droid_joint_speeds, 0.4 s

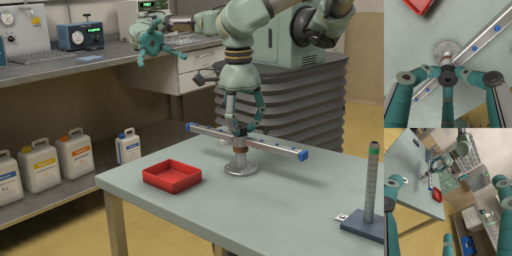R joints 90 70 -94 127 -11 22 150, 425 -102 243, 22 97 -7, 88 -17 44, 142, tips 0 -82 147, 71 41 147, -71 41 147. L joints -48 135 35 97 -85 79 -86, 498 347 108, -1 0 -100, -10 -99 0, 24, tips 0 20 146, 18 -10 146, -17 -10 146. Torso joints 257. Camera 1117 1063 421, -53 -79 -31, -82 58 -5

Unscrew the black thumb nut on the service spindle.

[0.00, 0.00, 0.00, -0.01, 0.00, 0.00, 0.00, 0.00, 0.000, 0.000, 0.000, 0.000, 0.000, 0.000, 0.000, 0.000, 0.000, 0.01, 0.03, -0.04, -0.02, 0.04, -0.02, 1.28, 0.93, 0.000, 0.000, 0.000, -0.003, -0.003, 0.002, -0.005, 0.001, 0.003, 0.000]
